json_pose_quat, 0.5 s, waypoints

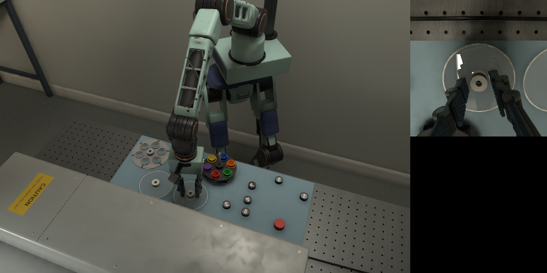R 513 -374 30, 1 0 -100, -38 -92 -1, 35. Camera 1124 -484 941, -66 18 -73, 29 96 -2
{"arm": {"position": [0.513, -0.374, 0.030], "rotation": [0.003, -0.981, 0.196, -0.005], "gripper": 0.035}}

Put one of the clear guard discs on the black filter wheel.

{"arm": {"position": [0.512, -0.373, 0.026], "gripper": 0.014}}
